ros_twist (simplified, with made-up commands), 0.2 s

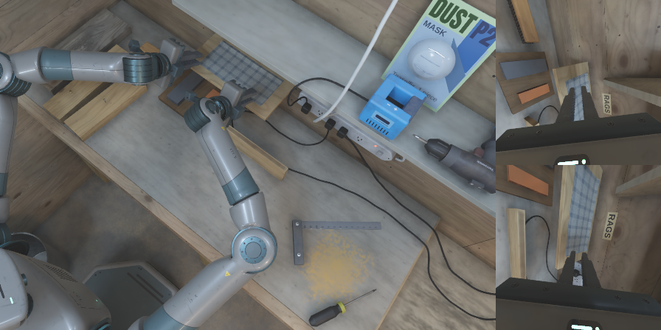R 843 -46 258, 80 0 -60, 60 -1 80, 16. L 845 168 258, 80 -1 -60, 60 0 80, 16. Base. Camera 318 -373 1193, 34 19 -92, 61 -79 6

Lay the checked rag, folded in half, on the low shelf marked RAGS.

right_twist: {linear: {x: -0.210, y: 0.004, z: 0.038}, angular: {x: 0.00, y: 0.00, z: 0.00}}
right_gripper: {position: 0.016}
left_twist: {linear: {x: -0.208, y: 0.001, z: 0.040}, angular: {x: 0.00, y: 0.00, z: 0.00}}
left_gripper: {position: 0.016}
cmd_vel: {linear: {x: 0.000, y: 0.000}, angular: {z: 0.00}}
